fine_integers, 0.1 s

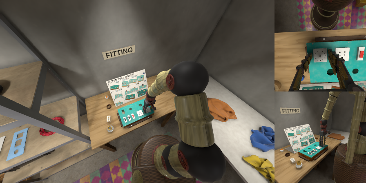R 438 49 72, 0 0 -100, -34 94 0, 63. Base. Camera 47 185 908, 59 -5 -80, -8 -100 0
43779,4851,7208,-5437,30901,29,6264,0,0,0

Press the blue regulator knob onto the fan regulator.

43793,4918,7258,-5424,30890,-1,6264,2,3,0
